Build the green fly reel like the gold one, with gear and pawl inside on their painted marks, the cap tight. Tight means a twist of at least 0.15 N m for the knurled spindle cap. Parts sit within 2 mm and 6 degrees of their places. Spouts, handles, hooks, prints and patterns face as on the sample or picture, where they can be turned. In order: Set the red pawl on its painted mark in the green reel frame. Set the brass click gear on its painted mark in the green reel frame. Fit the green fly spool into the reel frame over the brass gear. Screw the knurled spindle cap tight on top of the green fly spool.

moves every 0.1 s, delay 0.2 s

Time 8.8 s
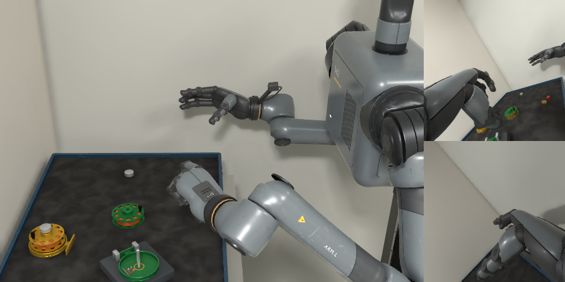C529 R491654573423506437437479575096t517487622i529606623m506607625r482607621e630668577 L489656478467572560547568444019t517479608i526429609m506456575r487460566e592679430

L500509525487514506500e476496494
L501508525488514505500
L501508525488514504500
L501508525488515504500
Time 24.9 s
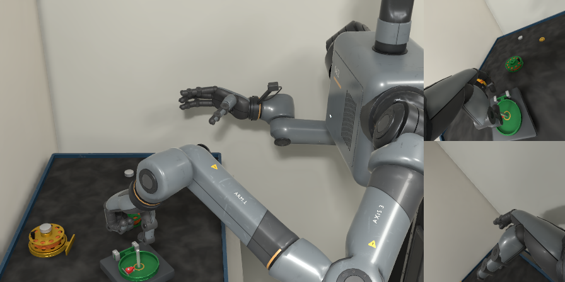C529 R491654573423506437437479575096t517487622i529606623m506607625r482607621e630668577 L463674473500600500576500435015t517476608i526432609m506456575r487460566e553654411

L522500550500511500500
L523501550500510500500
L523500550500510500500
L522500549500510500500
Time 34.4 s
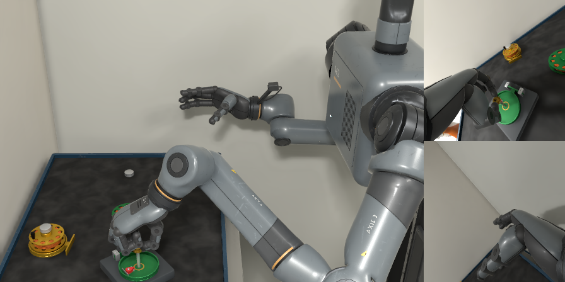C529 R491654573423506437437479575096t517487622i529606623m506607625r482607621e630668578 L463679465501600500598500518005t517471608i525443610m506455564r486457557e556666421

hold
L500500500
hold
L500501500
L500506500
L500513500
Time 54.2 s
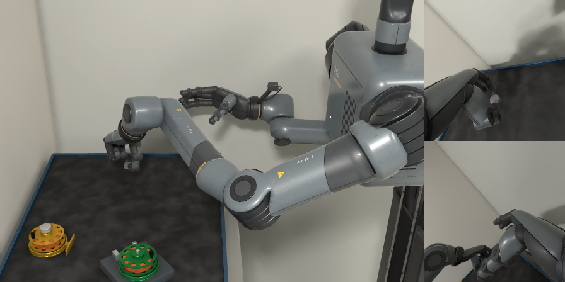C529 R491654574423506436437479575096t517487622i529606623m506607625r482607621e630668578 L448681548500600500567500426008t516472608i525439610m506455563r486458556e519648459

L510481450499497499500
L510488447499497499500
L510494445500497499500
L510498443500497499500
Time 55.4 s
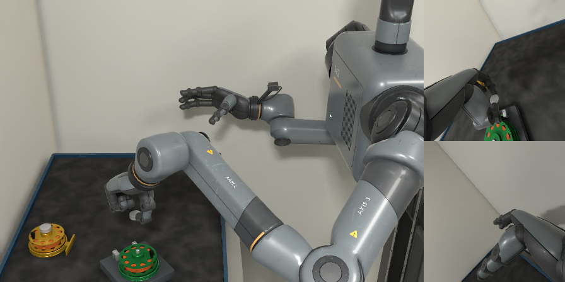C529 R491654573423506436437479575096t517487622i529606623m506607625r482607621e630668578 L462674478500600500577500436008t516472608i525439610m506455563r486458556e549651411

L505507474500498499500
L502506487
L500504495
L500501498499500500500
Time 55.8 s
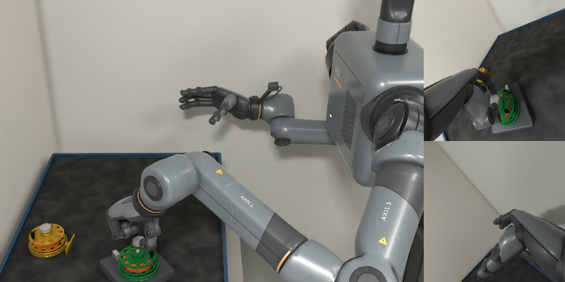C529 R491654573423506436437479575096t517487622i529606623m506607625r482607621e630668578 L464676466500600500579500438008t516472608i525439610m506455563r486458556e556650406

hold
hold
L500500501
hold
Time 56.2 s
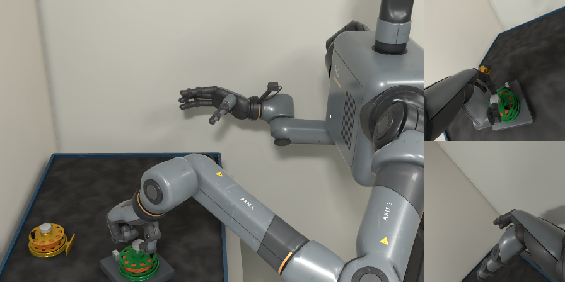C529 R491654573423506437437479575096t517487622i529606623m506607625r482607621e630668577 L464677465500600499579499438008t516472608i525439610m506455563r486458556e557649406

hold
hold
L500500501
Lt504489496i499512493r500499500
hold
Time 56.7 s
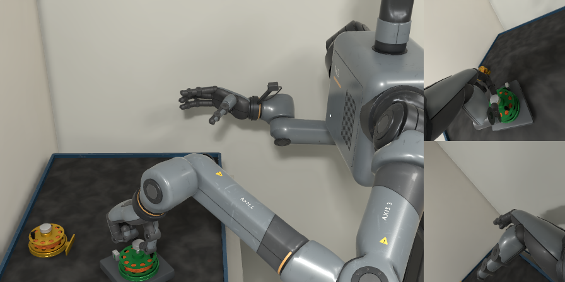C529 R491654573423506437437479575096t517487622i529606623m506607625r482607621e630668577 L464677466500600499579499438008t516472608i525439610m506455563r486458556e557650406

hold
L500501500
L500502500
L499503500
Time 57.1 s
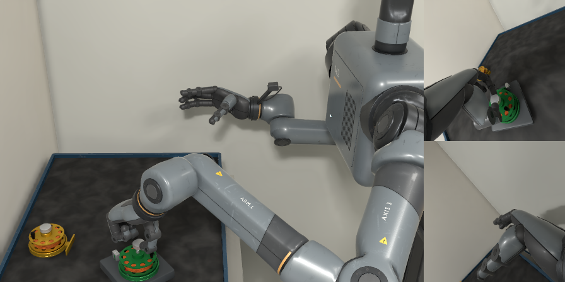C529 R491654573423506437437479575096t517487622i529606623m506607625r482607621e630668577 L464677466500600499579499438008t517472608i525439610m506455563r486457556e557650406

L499503500
L498502500
L498502500
L499502500
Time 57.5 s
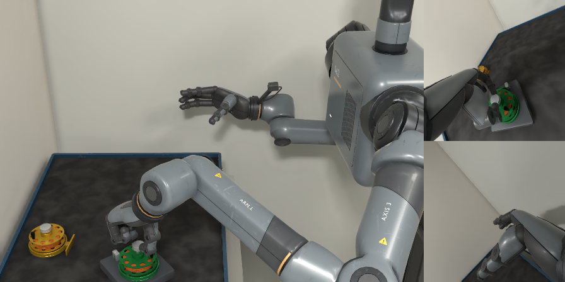C529 R491654573423506437437479575096t517487622i529606623m506607625r482607621e630668577 L464678466500600499579499438008t518472608i525439610m506455563r486457556e557650406

L500502500
L501501500501500500500
hold
L500500501500500500500
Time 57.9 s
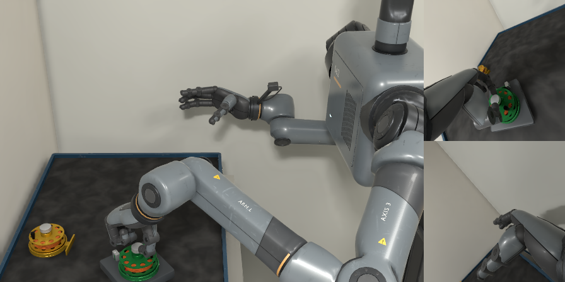C529 R491654573423506437437479575096t517487622i529606623m506607625r482607621e630668577 L463679466500600499579499438008t518472608i525439610m506455563r486457556e557650407

hold
L500500501500501500500
L500500501500508500500
L500500501500517500500
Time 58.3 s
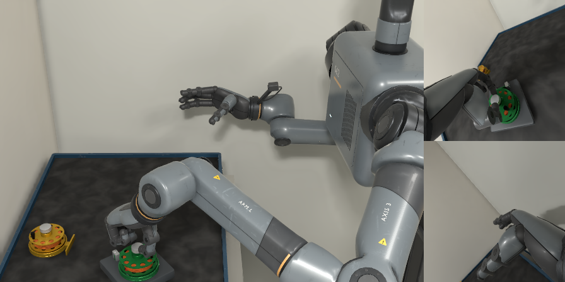C529 R491654573423506437437479575096t517487622i529606623m506607625r482607621e630668577 L463679466500600500578500438008t518472608i525439610m506455563r486457556e557650407

L500500502500526500500
L501500502500533500500
L501500502500536500500
L501500502500536500500
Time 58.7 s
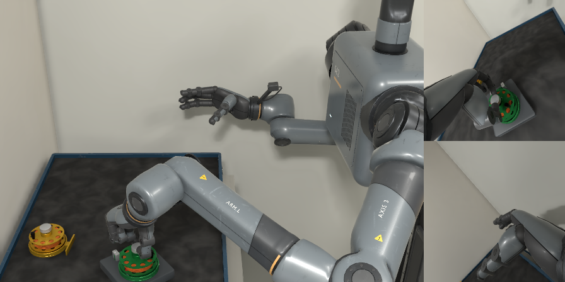C529 R491654573423506437437479575096t517487622i529606623m506607625r482607621e630668577 L463679466500600500557499418008t517472608i525439610m506455563r486457556e554648407

L501500503500537500500
L502500503500537500500
L502500503500537501500
L502500503500537501500
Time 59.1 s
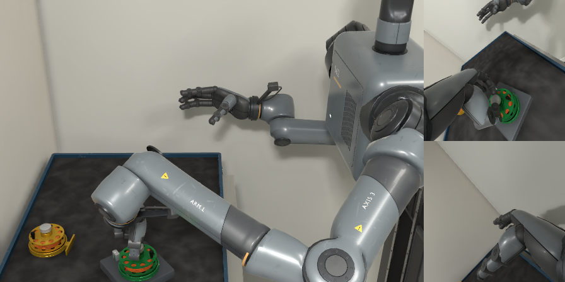C529 R491654573423506437437479575096t517487622i529606623m506607625r482607621e630668577 L464679466500600500506500400008t517472608i525439609m506455563r486457556e544645411

L503500503500536500500
L503500503500536500500e475484517
L503500503499537500500e476475514
L504500503499536500500e478472513
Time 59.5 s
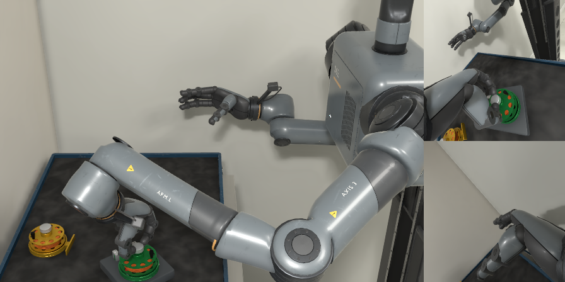C529 R491654573423506437437479575096t517487622i529606623m506607625r482607621e630668577 L464679467500600500454500411008t517473608i525439609m506455563r486457556e533641418

L504499503499530500500e483473510
L503500502500522500500e488478507
L503500502500511500500
hold
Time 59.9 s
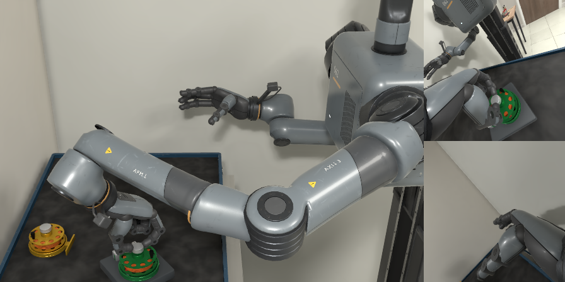C529 R491654573423506437437479575096t517487622i529606623m506607625r482607621e630668577 L465679467500600500418500443009t518473609i525440609m506455563r486457556e524630424

hold
L500501500499501500500t500491496i499508495e498497502
L498502499t500497499i500503499e497495503
L497502498t500501500i500499500e498493501
